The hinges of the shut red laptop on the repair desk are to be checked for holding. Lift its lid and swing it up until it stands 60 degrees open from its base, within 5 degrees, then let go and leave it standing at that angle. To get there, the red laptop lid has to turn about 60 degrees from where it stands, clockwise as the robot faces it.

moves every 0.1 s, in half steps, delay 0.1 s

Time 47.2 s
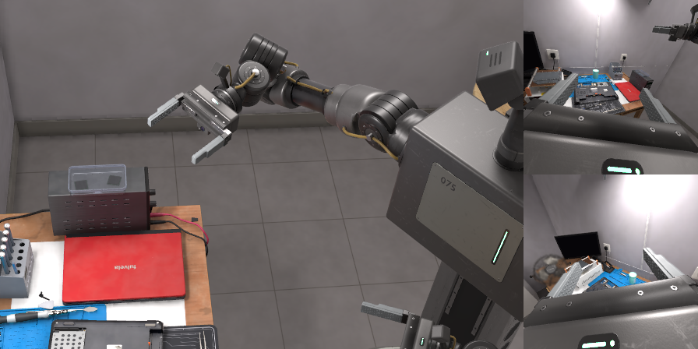C546 R480788543433507426426486566110e528826639 L566818461405507532532506594110e670848401

hold
R500494500 L500496500
R500482500e500484500 L500484500e500484500
R500466500e502468499 L500466500e501466502
R502452499e500452500 L502450499e500452500
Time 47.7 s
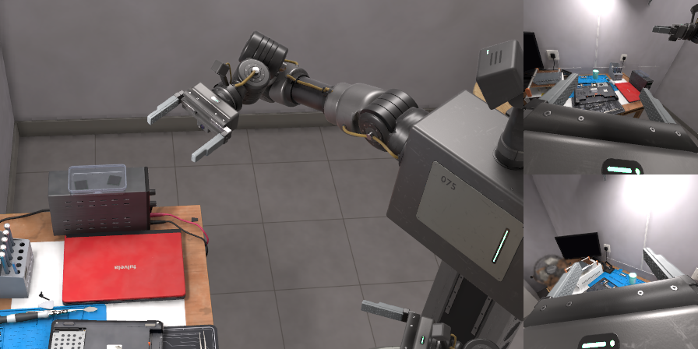C546 R479785543433507426426486566110e528823639 L566815461405507532532506594110e670844400

R502444499e496442501 L502442499e494442493
R502444499e496442501 L500444500e494442491
R500450500e498450501 L500452500e499450496
R500456500e500458500 L500456500e501456502
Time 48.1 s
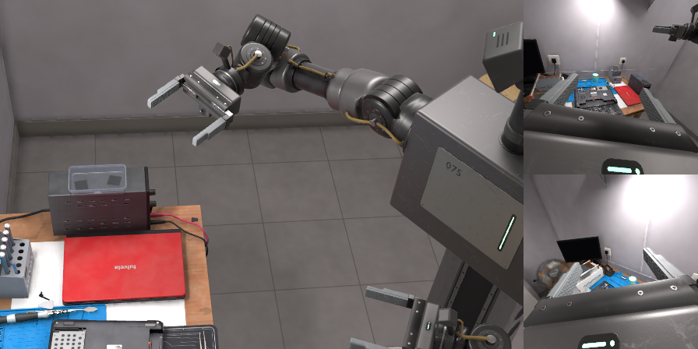C546 R480774543433507426426486566110e528811639 L566804461405507532532506594110e669833399

R500456500e500456500 L500454500e501456502
R500454500e502456499 L500454500e500456500
R500458500e502460499 L500458500e503460503
R500470500e506472498 L500470500e508472508
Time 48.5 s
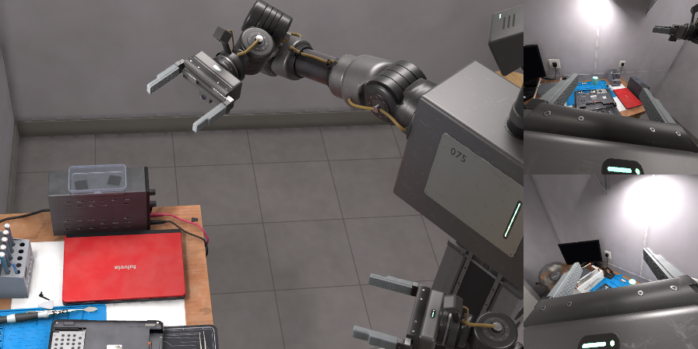C546 R480766543433507426426486566110e528805639 L566796461405507532532506594110e669826399

R500486500
hold
hold
hold
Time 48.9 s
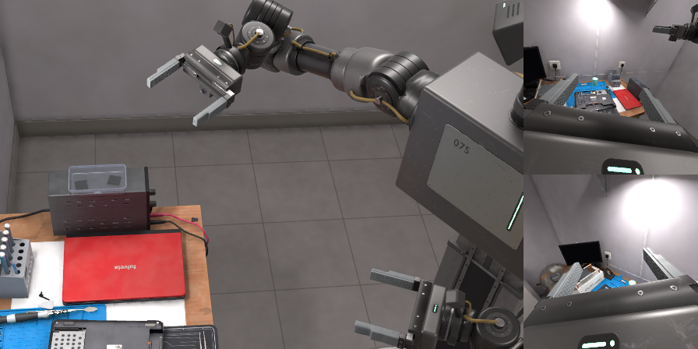C546 R480764543433507426426486566110e528801639 L566793461405507532532506595110e670823401

hold
L502498499
R496508501497502497500
R484528502495508489500
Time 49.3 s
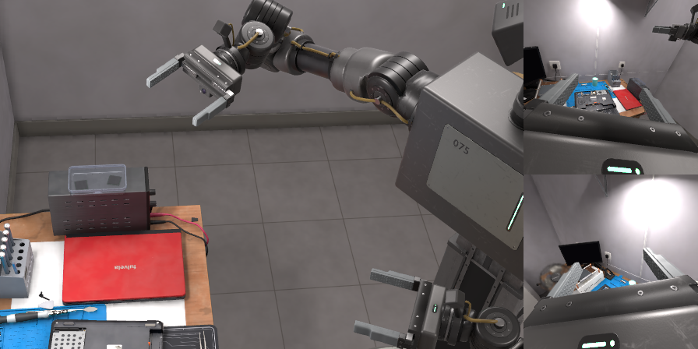C546 R479764543433507426426487566110e528802638 L566793461405507532532506594110e670822400

R468552504491512482500
R456572505487516474500
R452584506484520471500
R456588505484522469500
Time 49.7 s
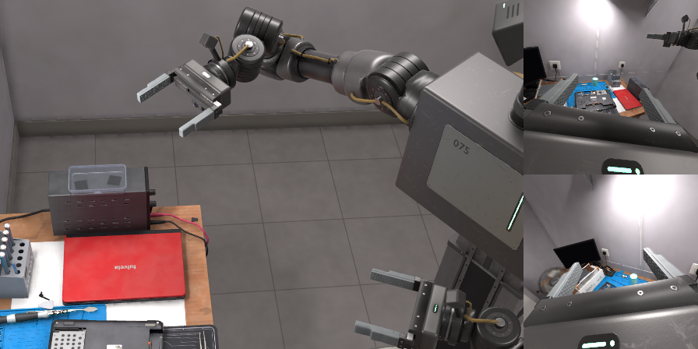C546 R473775544428511431431501572110e530807637 L566793460405507532532506595110e670822400

R464588505484522471500
R472584505484522471500
R483582505483524473500
R489582505485526473500
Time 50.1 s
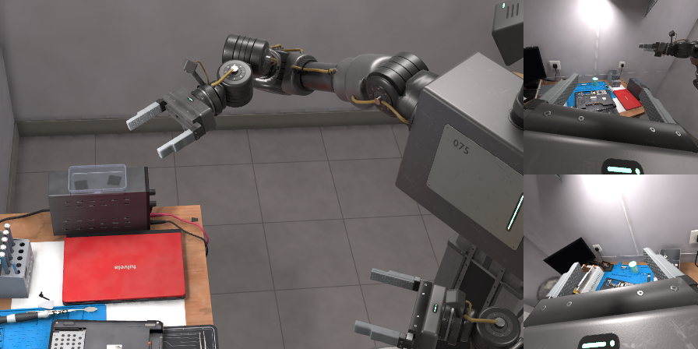C546 R465794545421520443448526581110e535819633 L566793460405507532532506595110e670822400

R497580505485526473500
R502578506485528475500
R507580504485528475500
R509578504485528475500
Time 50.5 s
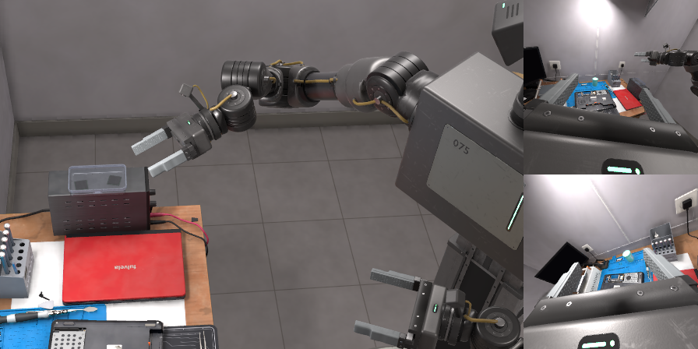C546 R465810546416530455470542586110e538827629 L566793461405507532532506595110e670822400

R509578504485528475500
R507578504487528474500
R507580504487528474500
R505580505487526474500
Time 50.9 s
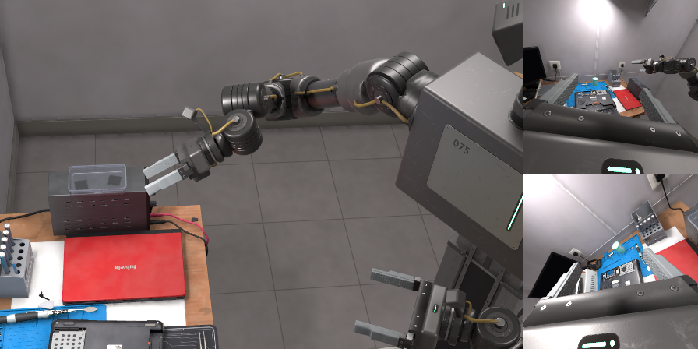C546 R467824547414539467491552585110e540831626 L566793460405507532532506595110e670822400

R505582503485526473500
R505580503485528475500e504522476
R505582503485528475500e512532468
R507586502485528475500e520540464
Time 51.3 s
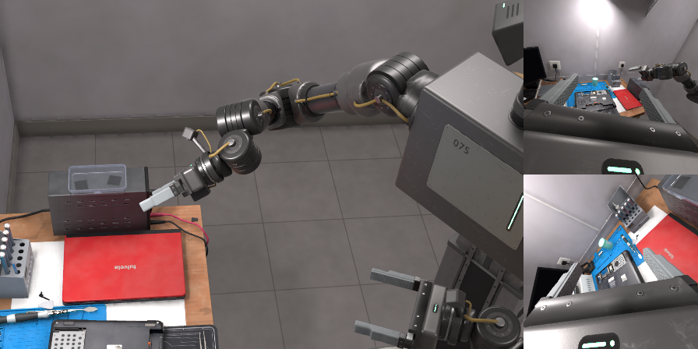C546 R468840548417551478517560578110e540834623 L566793461405507532532506595110e670822400

R505586503485528475500e520538464
R505586503485528475500e522536467
R507586502485528475500e525534469
R509586502485528475500
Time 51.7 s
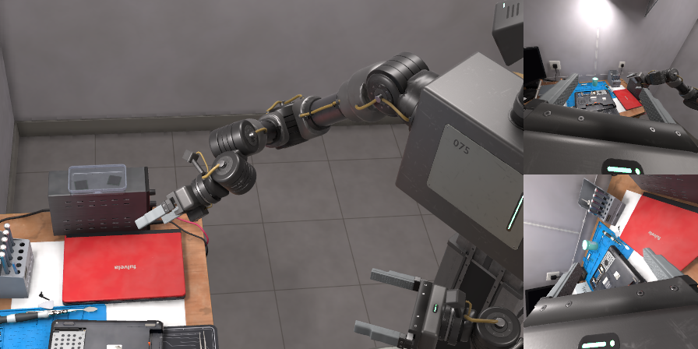C546 R469857548424563488542563566110e544841616 L566793460405507532532506595110e670822400

R510584499485528475500
R510582499485528475500
R512578499485526475500
R515576500485526475500
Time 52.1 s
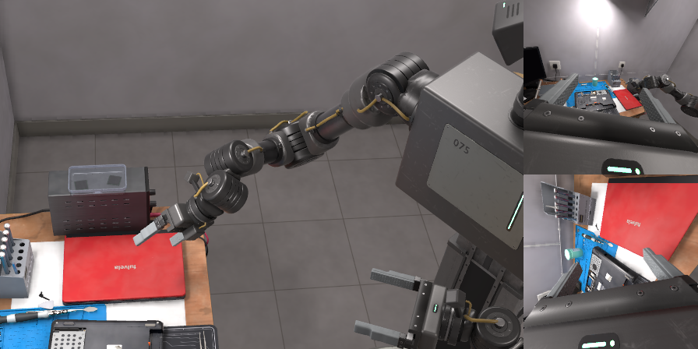C546 R471874548434575494564560549110e549848608 L566793460405507532532506595110e670822401

R518574499485526475500
R518572499485526475500
R520570499485526475500
R520572499485526473500
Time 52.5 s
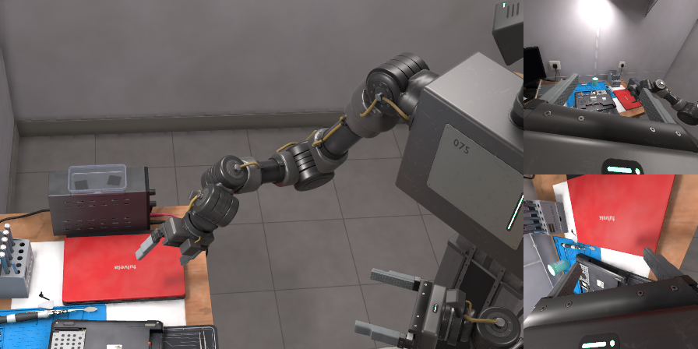C546 R474888548447585496581551530110e556855597 L566793461405507532532506595110e670822401

R518562499486524477500
R514548498489520482500
R510530499493512489500
R506514498497506495500
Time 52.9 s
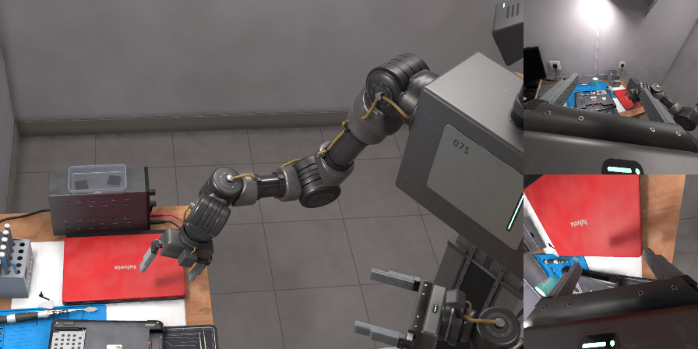C546 R477901548461592495591540512110e560859587 L566793460405507532532506595110e670822401

hold
hold
R496524499501500496500
R491546498502500493500
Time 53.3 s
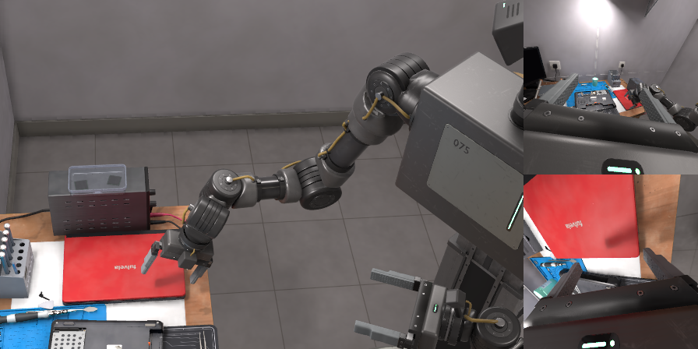C546 R477902548462592495592538511110e559858588 L566793460405507532532506594110e670822401

R487546499
R488530501499500498500
R492514500
R494506500
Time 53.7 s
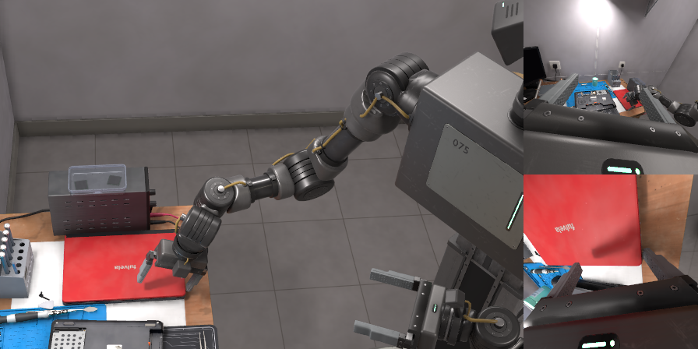C546 R475910548464593496593536511110e555856592 L566793461405507532532506594110e670822401

R495506497
R494512500
R489518499
R485526498
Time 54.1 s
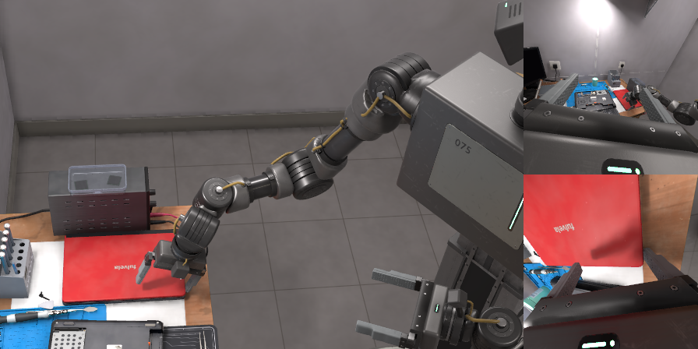C546 R475910547465594496593535511110e554855591 L567793461405507532532506594110e670822401

R484526500
R488526501
hold
hold
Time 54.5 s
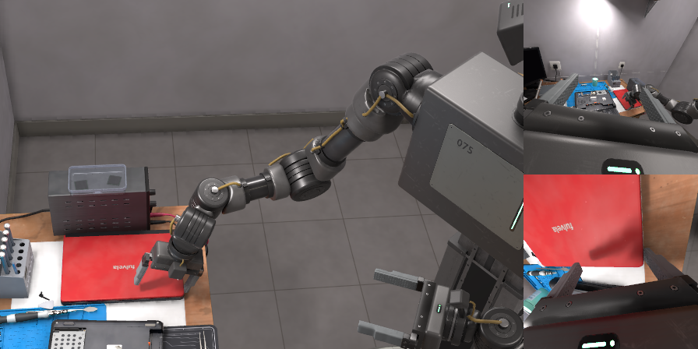C546 R474910547467594496594533511110e552855589 L567793460405507532532506595110e670823401

hold
R490526503
R488526503
R489526505489500507500
R489526507479500506500
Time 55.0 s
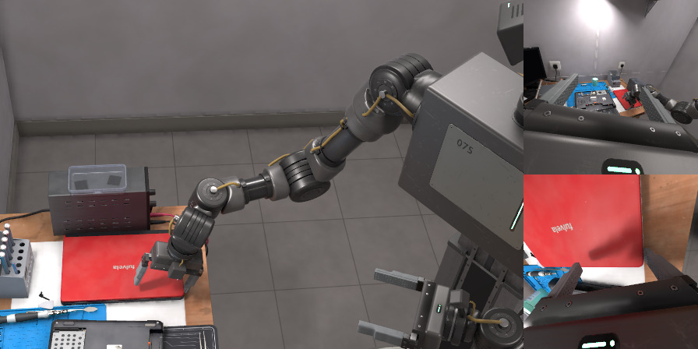C546 R474910547468595496594532511110e552855589 L568793460405506532532506595110e670823401

R489526507474502505500
R489526507475502507500
R489526507483502506500
R489528505492500508500
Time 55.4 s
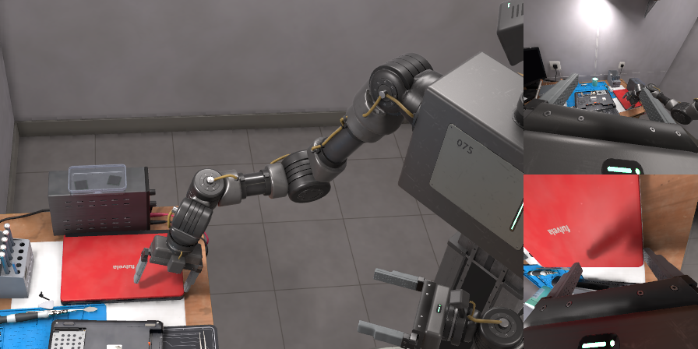C546 R474910548469593482595532506109e553855589 L567793460405506532532506594110e670823401

hold
R495506503
hold
hold
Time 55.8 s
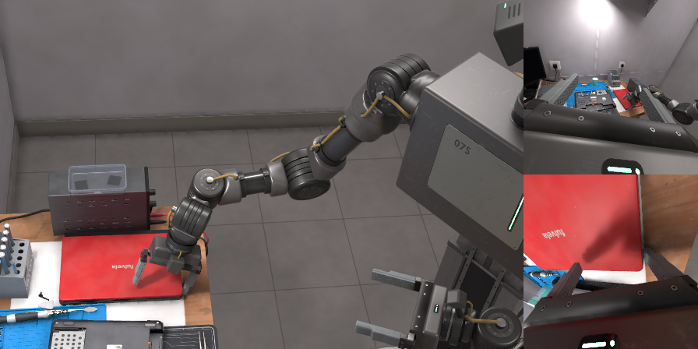C546 R473913548469593480594533505110e554856591 L567793460405507532532506594110e670822400

R495508503499500504500
hold
hold
R499500502502500506500
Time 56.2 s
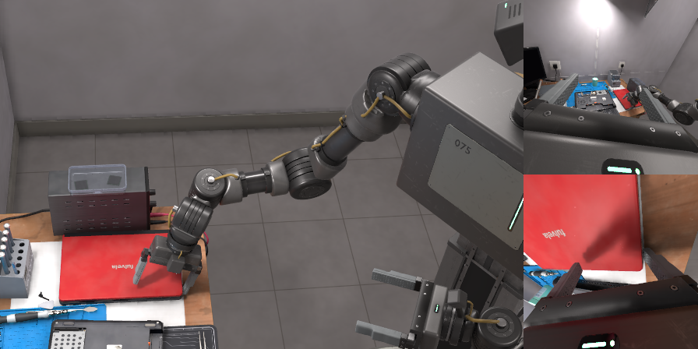C546 R473913548468593480594533505110e554856591 L567793460405507532532506594110e670822400

R502494501506500507500
R504486499514500505500
R505480497520500505500
R500480494522500505500
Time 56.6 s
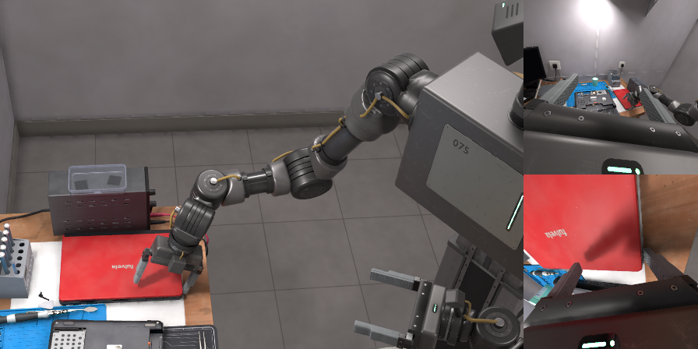C546 R473912548467593484594535506110e555856592 L566793461405507532532506594110e670822400

R498488494519500503500
R493496498513500501500
R492502500
R494504500
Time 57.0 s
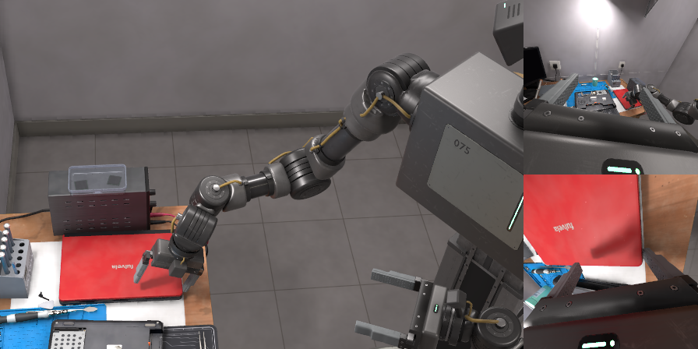C546 R473909547465594496593535511110e552855591 L566793460405507532532506595110e670822400

R494504500
R494508500
R494512500501500502500
R496512501
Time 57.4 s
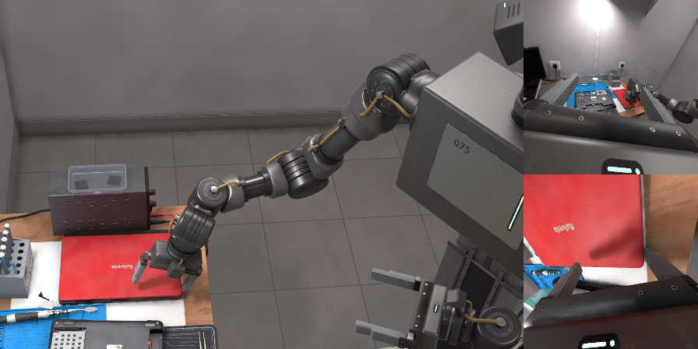C546 R472910547465594496593535511110e551854591 L566793460405507532532506594110e670822401

R496512501
hold
hold
hold
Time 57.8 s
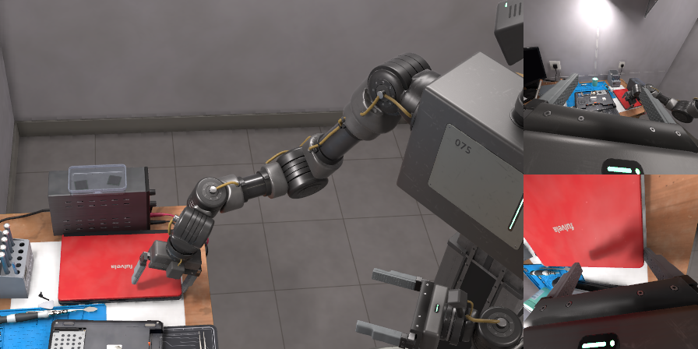C546 R472910547466594496593534511110e551854590 L567793460405507532532506595110e670822401

R494518500
R490524501497500503500
R490524503484500502500
R489524505467500500500
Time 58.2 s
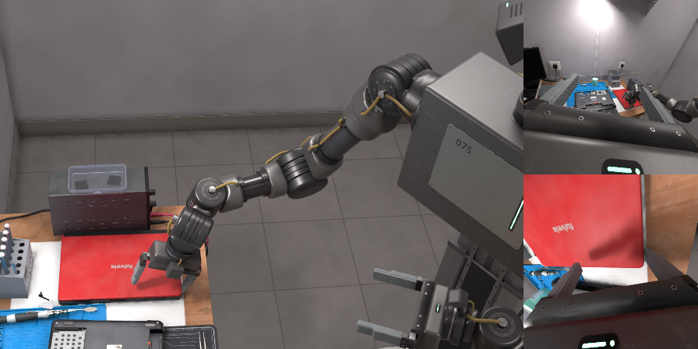C546 R472910547466594496593534511110e550854590 L567793461405507532532506594110e670822401

R489522507457500501500
R490522509459502502500
R493514504487502507500
R498508499519500510500
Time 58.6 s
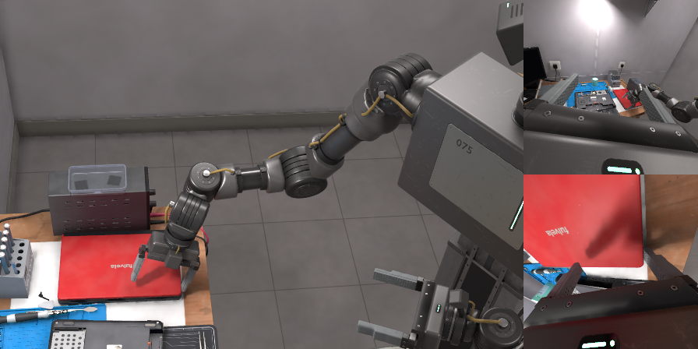C546 R472910548470592474595532503110e551854591 L567793460405507532532506594110e670823401

R498502494538500511500
R500496494540500510500
R499494496525500510500
R498494499
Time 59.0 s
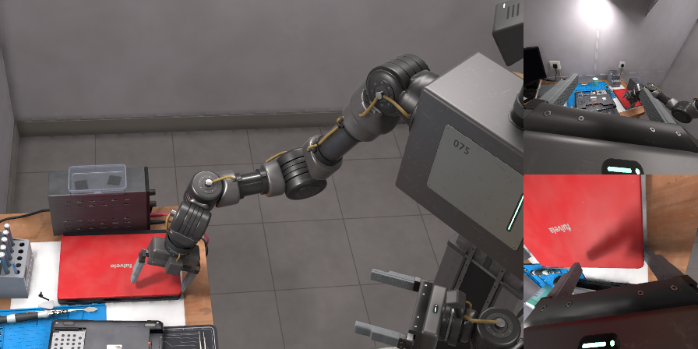C546 R472910547467594492594534509110e551855590 L566793460405507532532506595110e670822400

R498500501
R496502501
R494508502
R494512500
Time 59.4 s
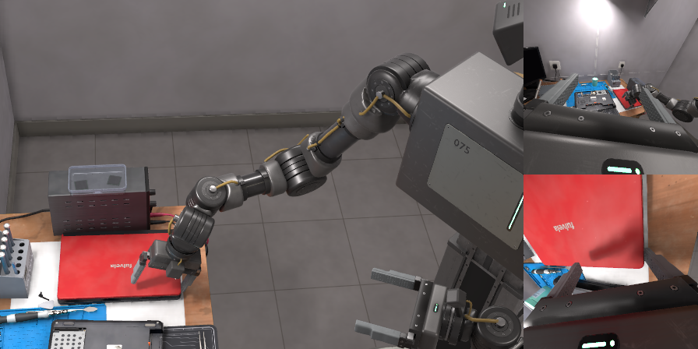C546 R472910547464593496593536511110e550854592 L566793461405507532532506594110e670822400

R496512499
R496512501
hold
hold
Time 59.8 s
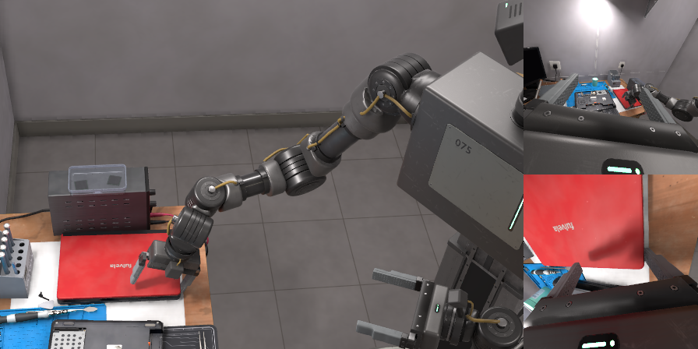C546 R471910547465594496593535511110e550853592 L567793460405507532532506595110e670822401

hold
R492522500
R488530501497502503500
R486530504486502502500
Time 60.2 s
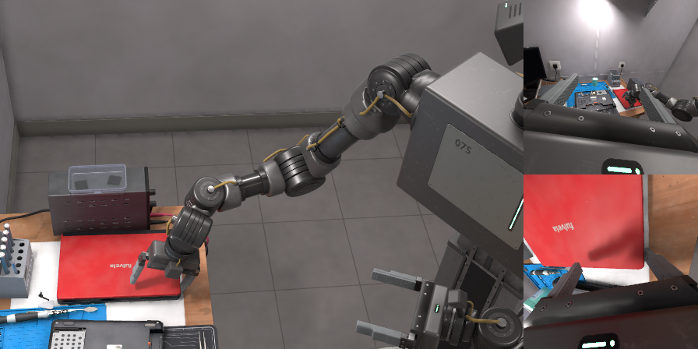C546 R471910547466594496593534511110e549853591 L567793460405507532532506594110e670822401

R487530505471502501500e520506520
R487530507463500501500
R488530509461500502500
R490530509462502504500
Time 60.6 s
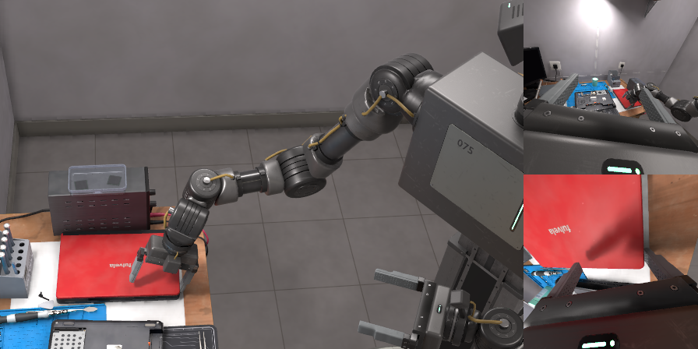C546 R471910548469593481595532505109e549853591 L567793460405507532532506595110e670823401

R490530509464502505500
R490532509464502505500
R492530508468502504500
R495518505494502508500
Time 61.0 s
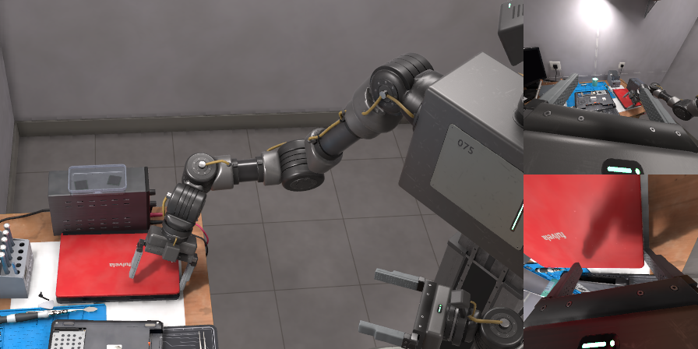C546 R471910549472586458596529496110e549852596 L568793460405506532532506594110e670823401

R498506499523500510500
R500498494540500512500
R502494491543500514500
R502492491538500511500
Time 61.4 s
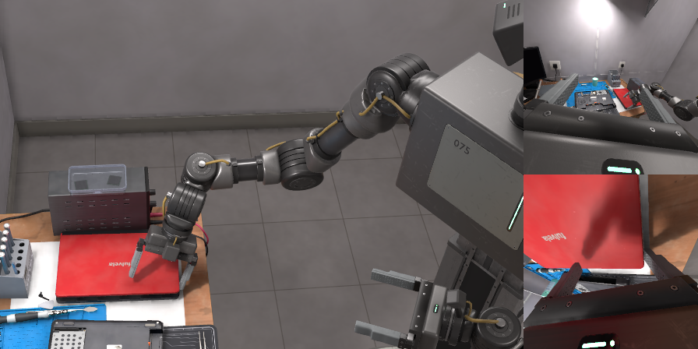C546 R471910549470590467595531499110e550853595 L566793460405507532532506594110e670823400

R502496493533500508500
R500500494528500505500
R499502496526500504500
R497504497517500502500
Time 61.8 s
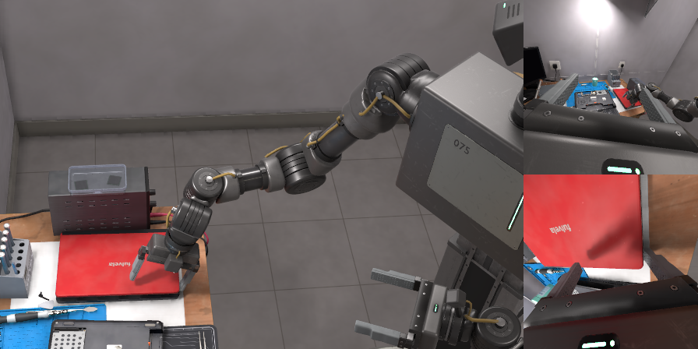C546 R471909548465593491593536508110e549853593 L566793460405507532532506594110e670822400

R498506499509500502500
R498510501
R496512501
hold
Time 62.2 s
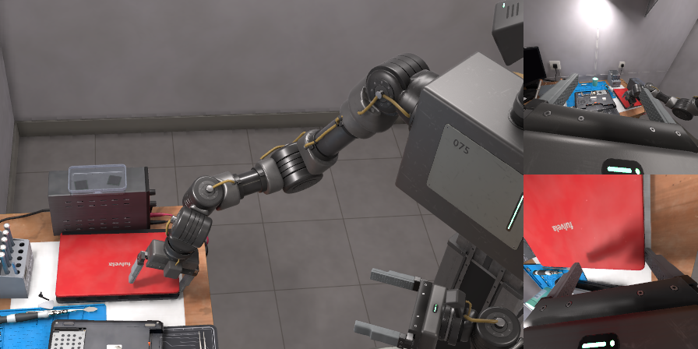C546 R471910547464593497593536510110e548853593 L566793460405507532532506595110e670822400

hold
R496512501
hold
hold
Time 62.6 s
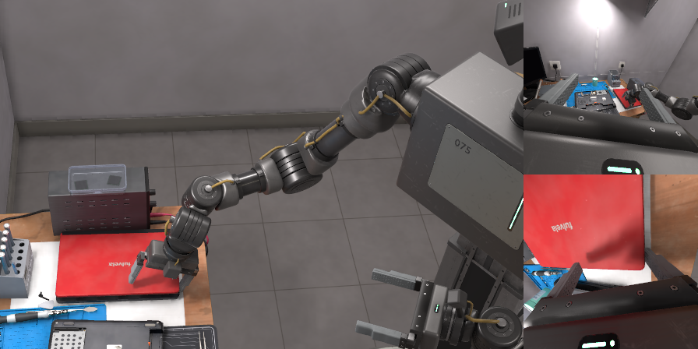C546 R471910547465594497593535511110e548852592 L566793460405507532532506595110e670822401

R492520502
R488528501497502503500
R487530505484502502500
R487530507469502502500e521506525
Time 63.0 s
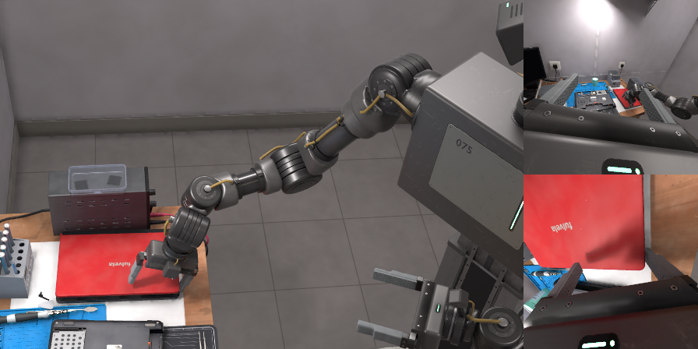C546 R470910547467594496594534510110e547852592 L568792460405506532532506594110e670823401

R488528509461500502500
R488530509460500504500
R488530509460500504500
R490530511460502504500
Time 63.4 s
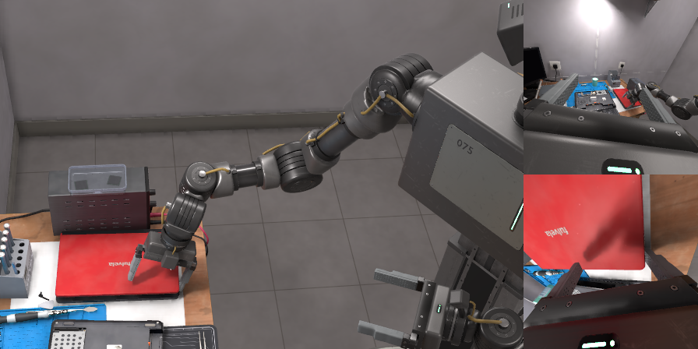C546 R470910549470592473595531501109e548852595 L568793460405506532532506595110e670823401

R490532511462502504500
R490532511462502506500
R490534511462502506500
R490532511469502506500
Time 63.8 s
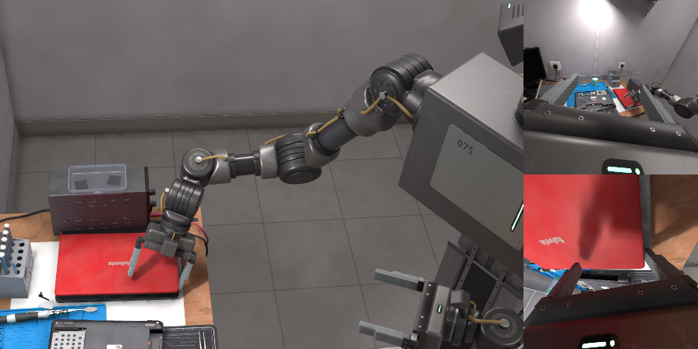C546 R470910550473582449596527492110e548851600 L568793460405506532532506594110e670823401

R496518507495504512500
R499504502522506519500
R502492501536508526500
R506484500533510531500e581532493
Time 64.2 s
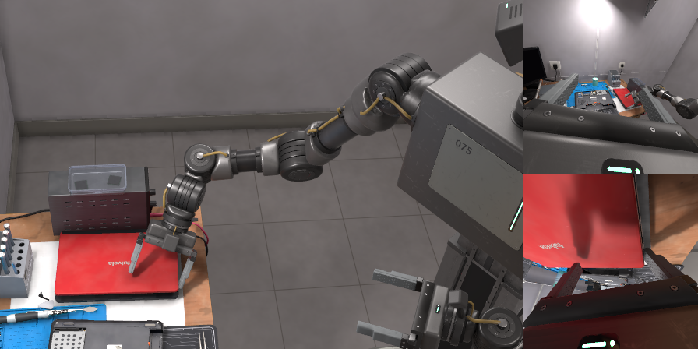C546 R470909551468580449594531489110e554853601 L566793460405507532532506595110e670823400

R510480499524510537500
R514478496517510541500
R514478496513508542500
R515480496511508543500
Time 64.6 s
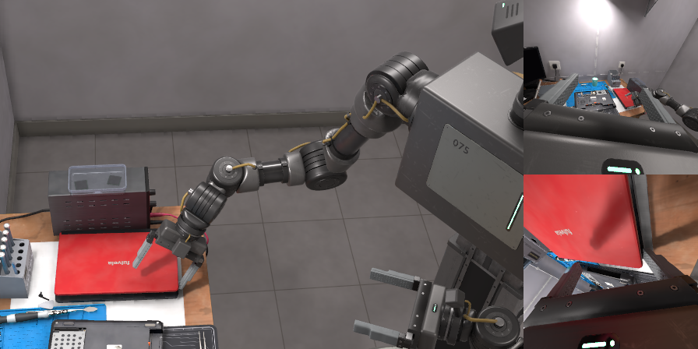C546 R472905550446576464584554490110e572859601 L566793461405507532532506594110e670822400

R514482496511508543500
R515484496511510543500
R515484496513510542500
R517486495513510542500
